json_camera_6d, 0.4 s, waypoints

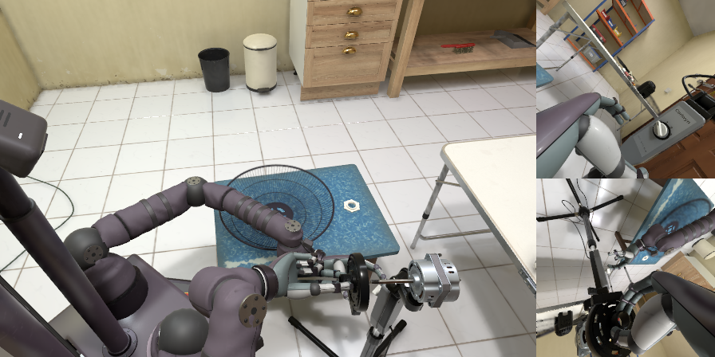R 142 198 671, 100 -2 0, 0 3 100, 23, tips 16 20 140, 24 57 140, 7 59 140, -10 36 57, -23 35 52. L 263 301 928, 46 60 -65, -89 33 -32, 83, tips 15 7 139, 24 -91 140, 6 -91 140, -9 -32 70, -22 -32 63. Camera 1406, -2 -73 -69
{"right": {"position": [0.142, 0.198, 0.671], "rotation": [0.015, 0.999, -0.032, 0.000, 0.032, 0.999], "gripper": 0.023, "thumb": [0.016, 0.020, 0.140], "index": [0.024, 0.057, 0.140], "middle": [0.007, 0.059, 0.140], "ring": [-0.010, 0.036, 0.057], "little": [-0.023, 0.035, 0.052]}, "left": {"position": [0.263, 0.301, 0.928], "rotation": [-0.017, -0.727, -0.687, -0.888, 0.326, -0.323], "gripper": 0.083, "thumb": [0.015, 0.007, 0.139], "index": [0.024, -0.091, 0.140], "middle": [0.006, -0.091, 0.140], "ring": [-0.009, -0.032, 0.070], "little": [-0.022, -0.032, 0.063]}}

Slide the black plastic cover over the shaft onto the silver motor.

{"right": {"position": [0.189, 0.199, 0.671], "rotation": [0.022, 1.000, -0.023, -0.004, 0.023, 1.000], "gripper": 0.008, "thumb": [0.015, 0.034, 0.137], "index": [0.023, 0.053, 0.139], "middle": [0.006, 0.049, 0.136], "ring": [-0.010, 0.036, 0.057], "little": [-0.023, 0.035, 0.052]}, "left": {"position": [0.289, 0.333, 0.895], "rotation": [-0.017, -0.727, -0.687, -0.888, 0.327, -0.324], "gripper": 0.069, "thumb": [0.015, -0.001, 0.139], "index": [0.024, -0.084, 0.140], "middle": [0.006, -0.084, 0.141], "ring": [-0.009, -0.032, 0.070], "little": [-0.022, -0.032, 0.063]}}
